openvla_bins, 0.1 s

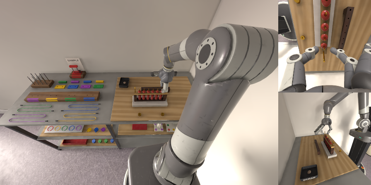R 174 -37 800, 0 61 79, -2 -79 61, 36, tips 0 -31 176, 30 123 159, 0 29 178, -30 123 158. Base. Camera 774, 0 -65 -76

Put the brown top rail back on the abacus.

128 128 128 128 128 128 62 128 128 128 128 128 128 128 128 128 128 128 128 128 128 128
